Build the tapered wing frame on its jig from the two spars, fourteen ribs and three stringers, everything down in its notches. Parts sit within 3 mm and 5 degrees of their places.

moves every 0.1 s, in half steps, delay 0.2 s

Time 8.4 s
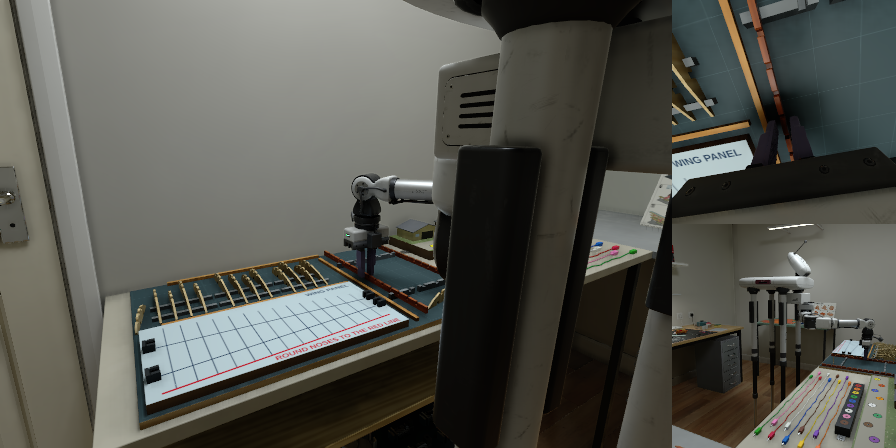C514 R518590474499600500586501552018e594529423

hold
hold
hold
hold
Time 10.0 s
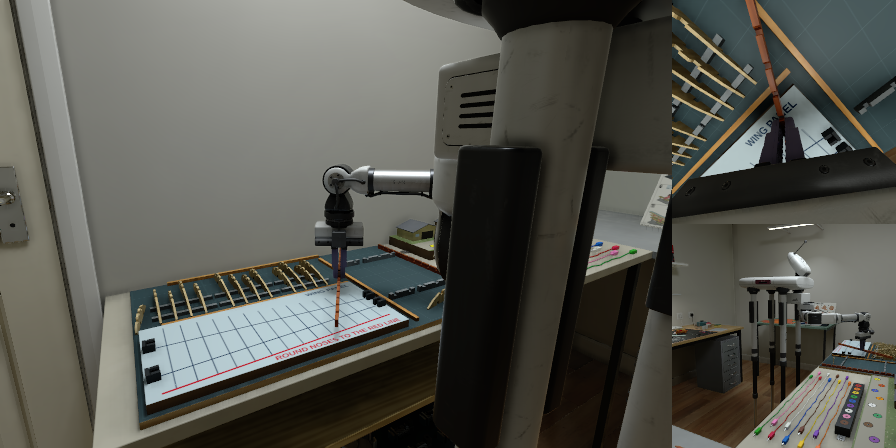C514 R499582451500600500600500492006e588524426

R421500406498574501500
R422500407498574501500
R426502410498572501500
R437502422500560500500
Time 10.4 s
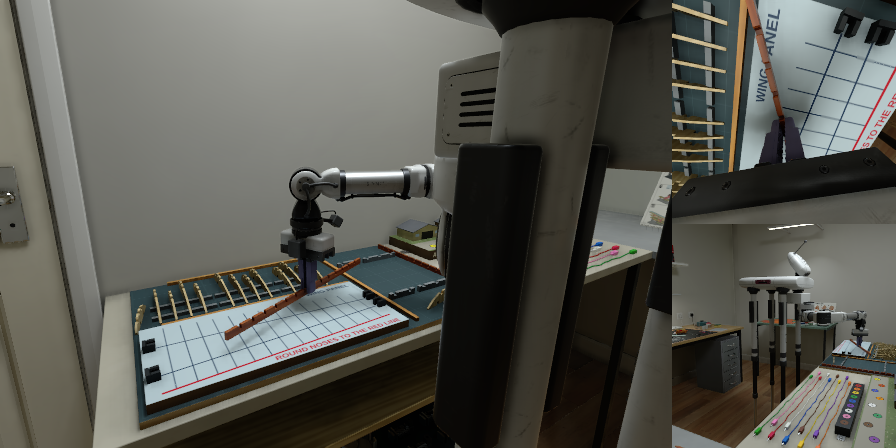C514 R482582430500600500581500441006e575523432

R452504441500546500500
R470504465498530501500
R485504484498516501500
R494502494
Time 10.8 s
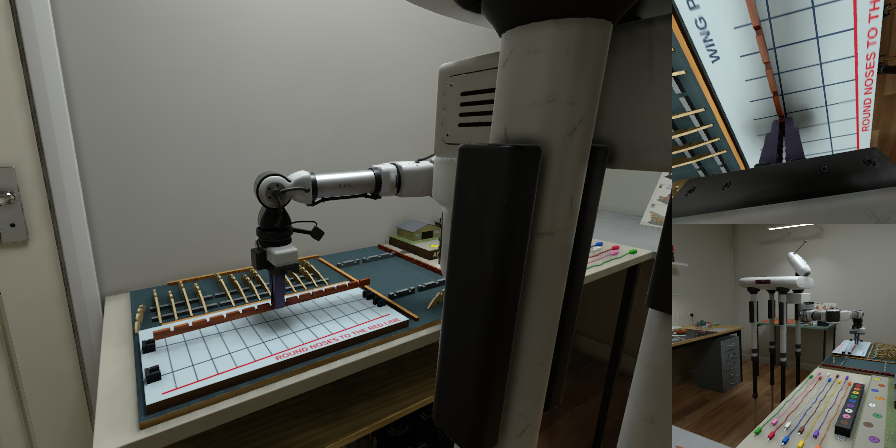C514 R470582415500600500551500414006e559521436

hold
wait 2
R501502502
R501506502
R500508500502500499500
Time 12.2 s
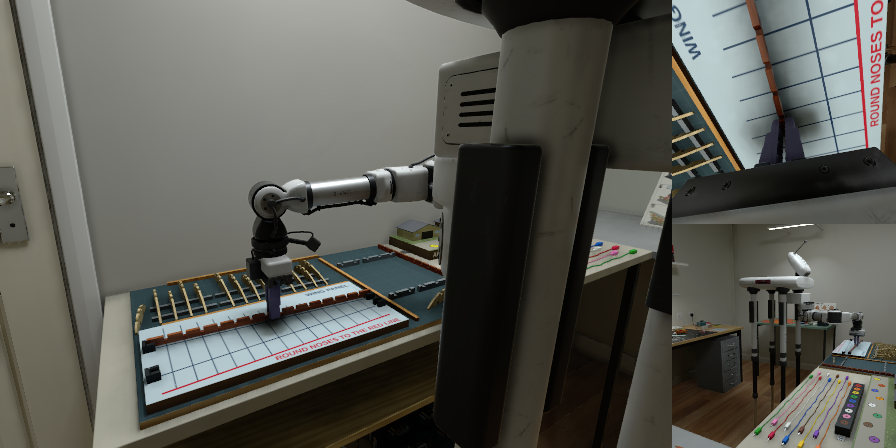C514 R468587414500600500547500412006e556523437

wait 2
R500504500
R500502500500500500512
R500500500
hold
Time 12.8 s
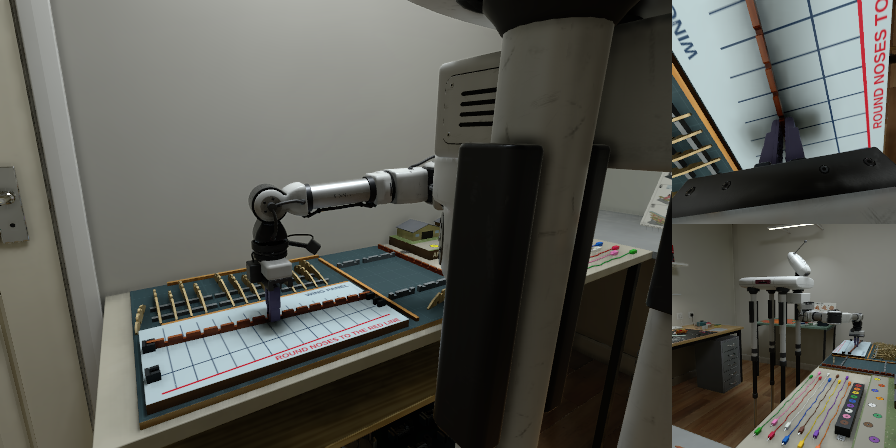C514 R468588414500600500547500412006e556523437

hold
hold
R500492500
R502480503500502500500
R511470510500506500500
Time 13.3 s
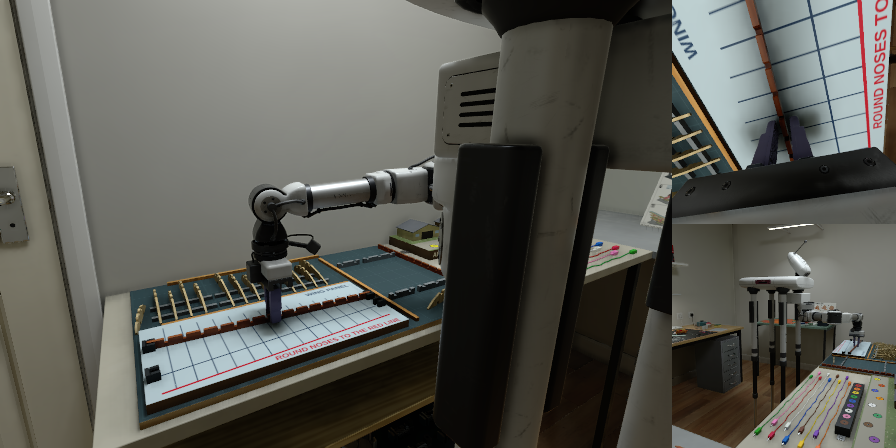C514 R468588414500600500547500412018e556523437

R522466519500510500500
R541472537500518500500
R562482555500528500500
R578492571500536500500e592504476
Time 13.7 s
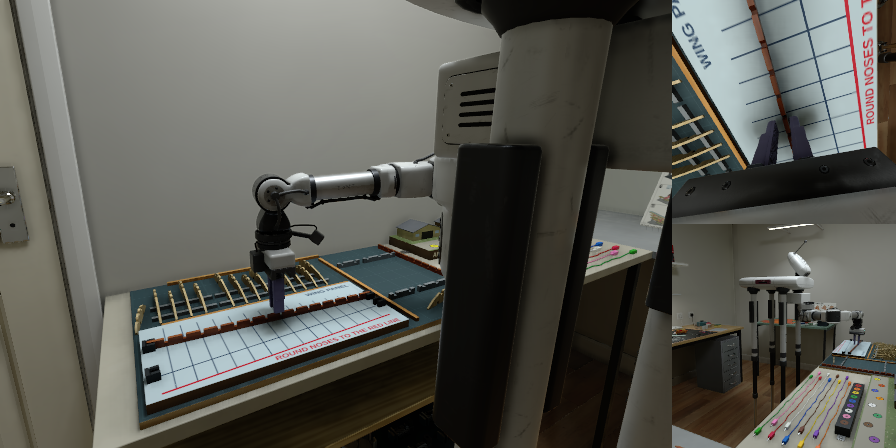C514 R471582416500600500543500410018e559520436

R588498579500540500500
R591502584500542500500
R591500584500542500500
R591500581500542500500
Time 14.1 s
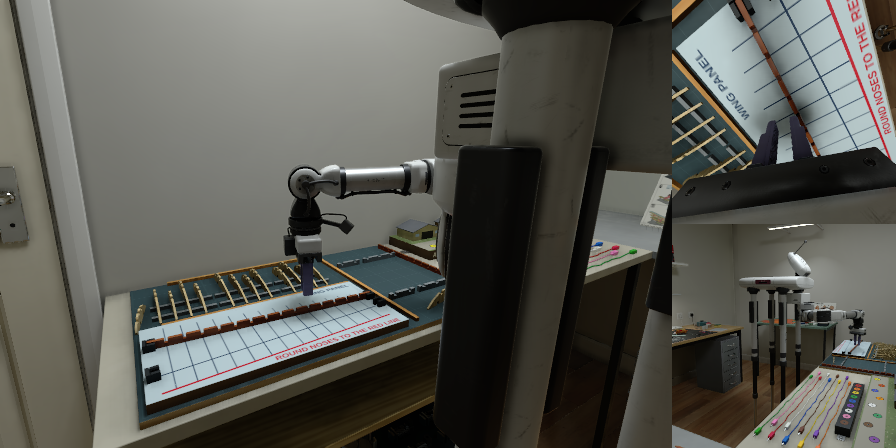C514 R486580430500600500520500402018e577520431

R593500583499542498500
R593500583499540498500
R590500582500540500500
R590500582502542499500
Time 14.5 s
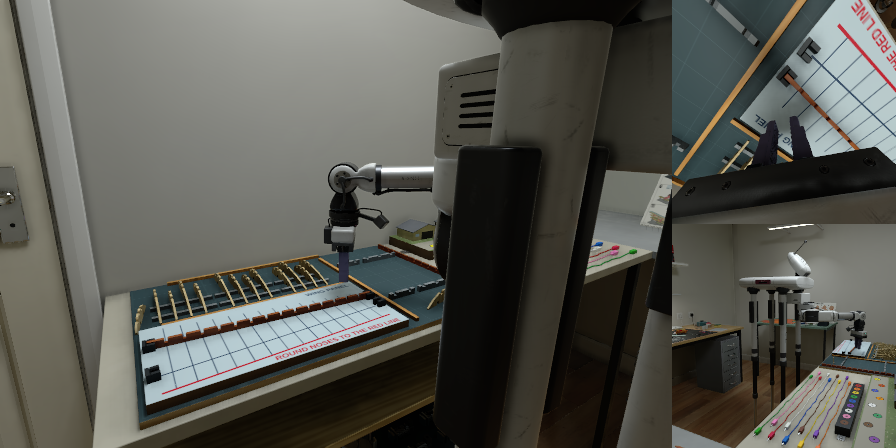C514 R506580448499600500488499401018e594520422

R591500584502542499500e533504474
R593500583502542499500e524510482
R593500583500542500500e517506486
R590500582500542500500e511502491
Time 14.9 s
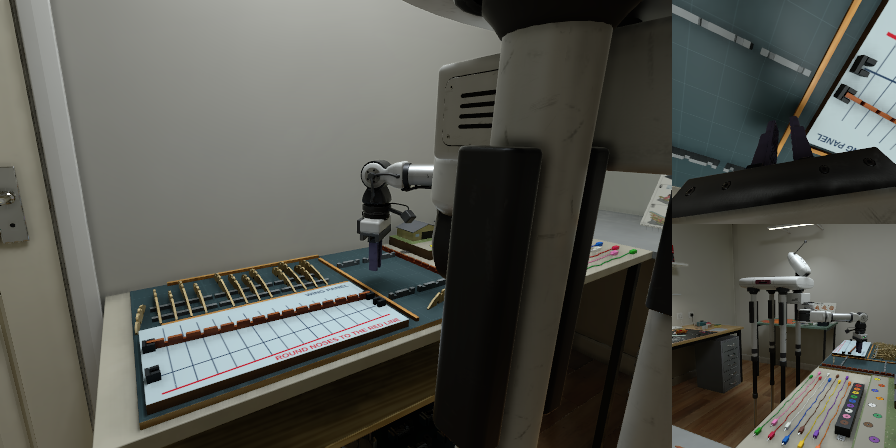C514 R526580466499600500459499409018e602520416

R590502582502542499500
R590500582502540499500
R585500578502538499500
R572500565502532499500
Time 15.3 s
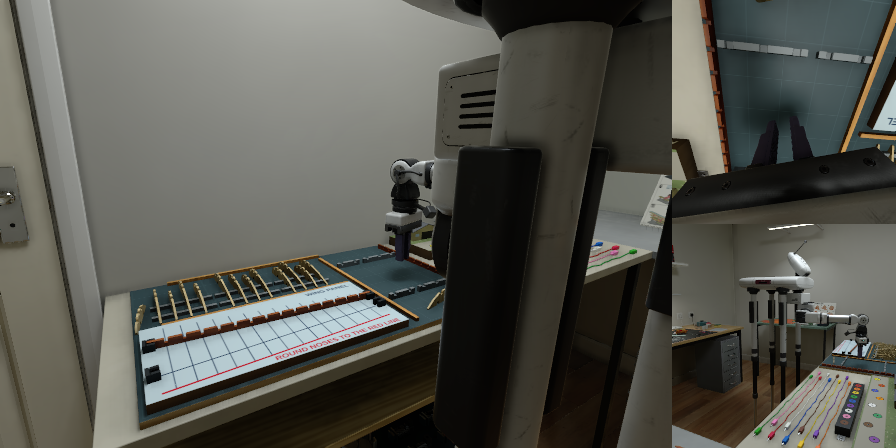C514 R546580483499600499432499426018e604521414

R556500552502526499500
R534498533502516499500
R515498516502508499500
hold
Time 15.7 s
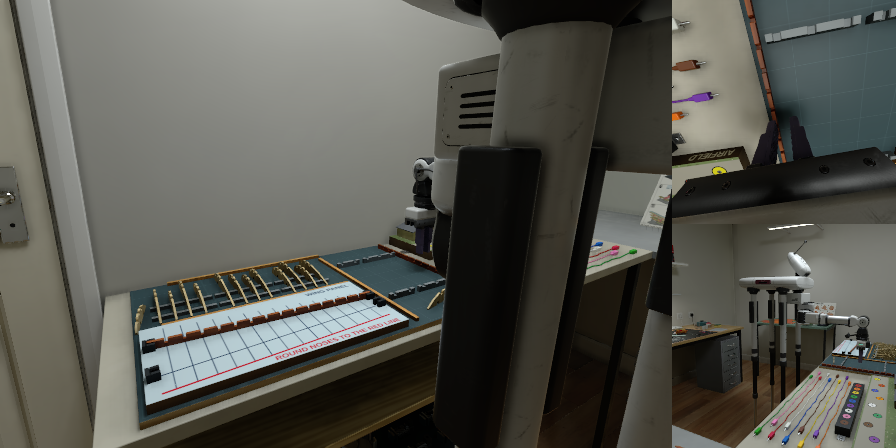C514 R561580498499600500416499445018e602522416

R501500502
hold
hold
R497508499
R497516499
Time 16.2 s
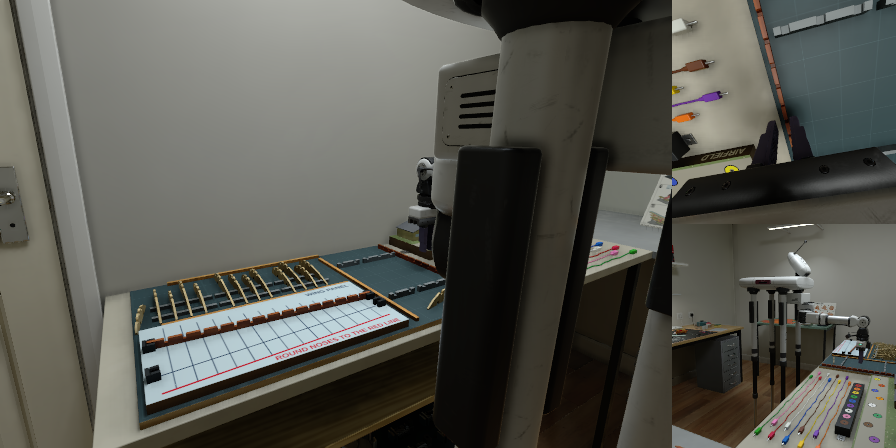C514 R564580500499600500414500448018e601522417

R499526498
R500536500
R500540500
R499538498
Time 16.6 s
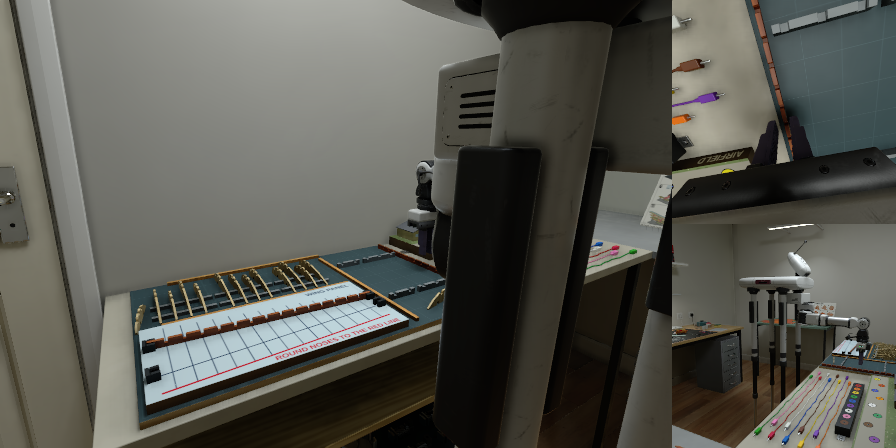C514 R563583500500600500415500448018e601523417

R500530500
R500520500
R500510500
R500502500499500498482
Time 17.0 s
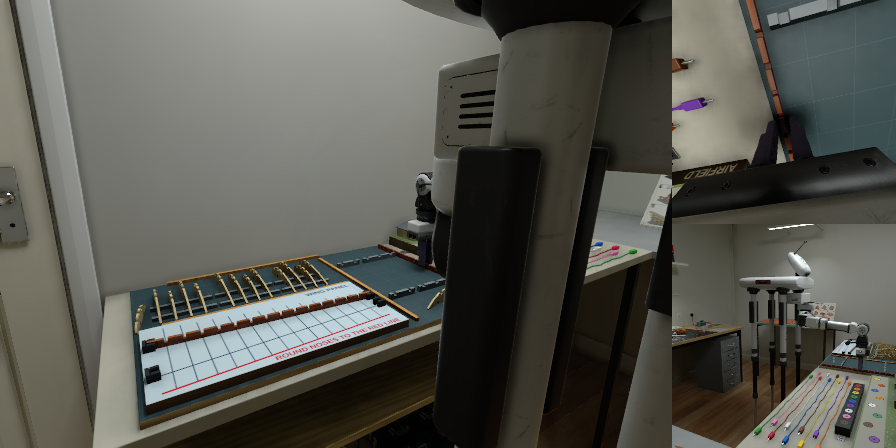C514 R563591500499600500414500448018e602527417

R500500500
hold
hold
hold
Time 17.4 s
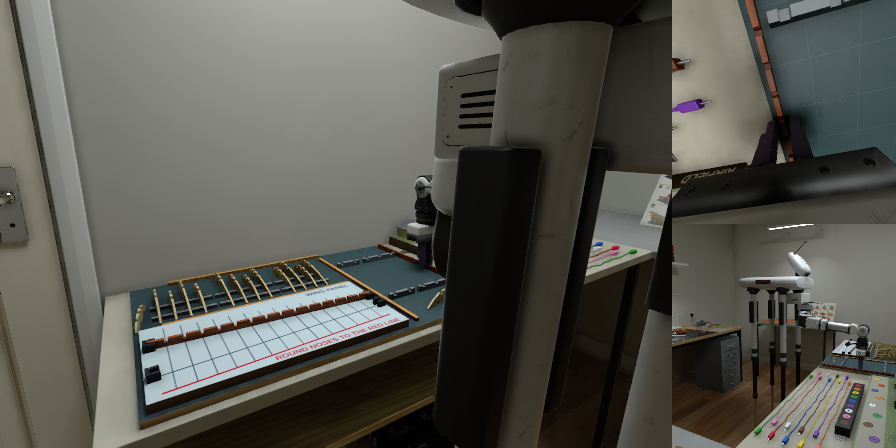C514 R563592500500600500415500448018e601527417

hold
hold
hold
R500498500
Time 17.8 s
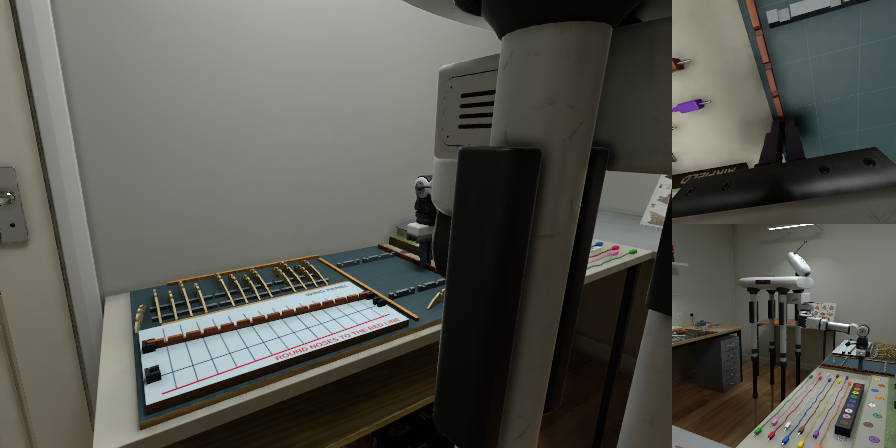C514 R563592500500600500414500448006e601527417

R500490500
R499480498
R496466493500498500500
R490458488498494501500
R473460470498486501500
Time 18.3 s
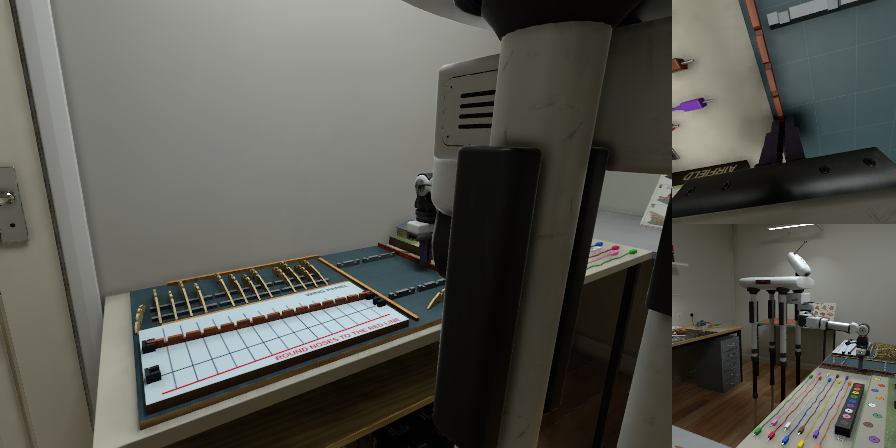C514 R563590499500600500415500448006e601526417

R455470450500476500500
R441482431500468500500
R430494419498462501500
R424500413498460501500
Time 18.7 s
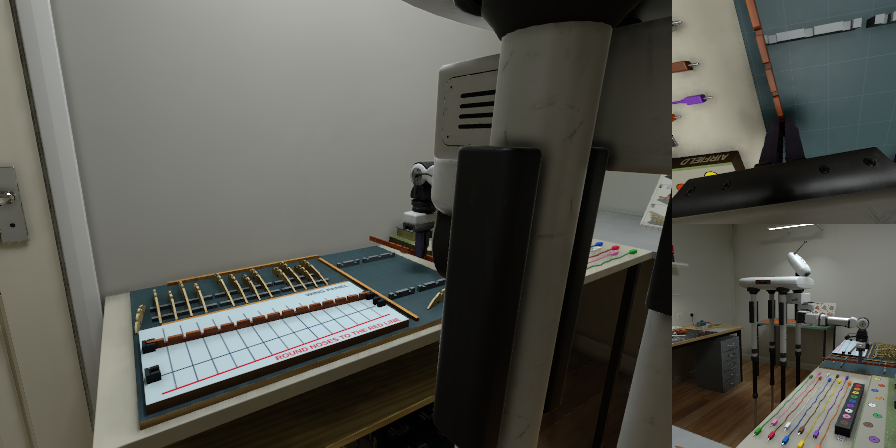C514 R558582493500600500420500440006e604522415

R422500410498458501500
R422500410498458501500e503506498
R422500410498458501500
R422502410500458500500
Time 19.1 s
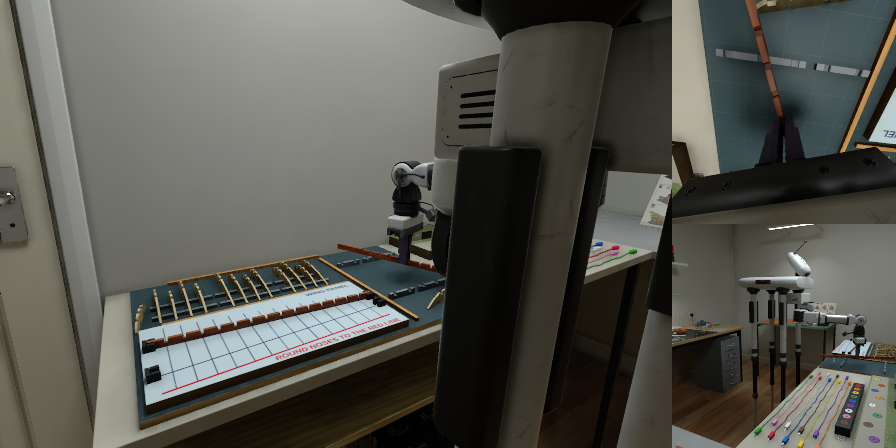C514 R542581475500600500441500419006e607520412

R422502410500458500500
R420500411498458501500
R423500412498458501500
R423500412498458501500
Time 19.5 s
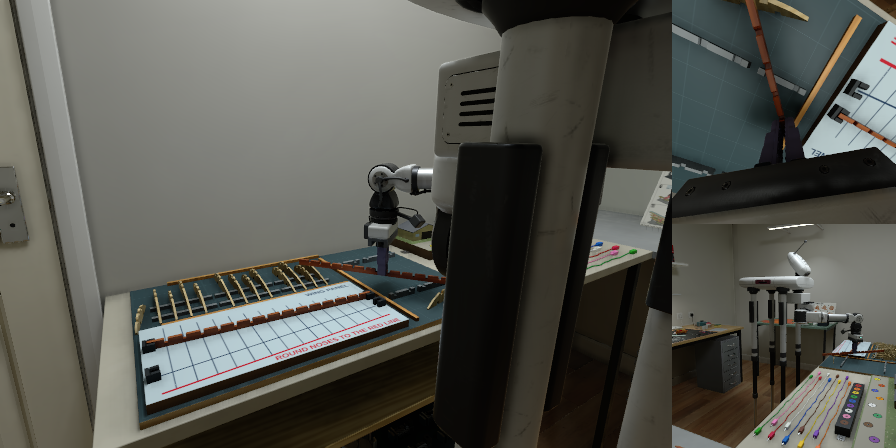C514 R525581456500600501469501405006e605520413

R422500410498458501500
R422500410500460500500
R423500412500460500500
R423500412498458501500e428504543
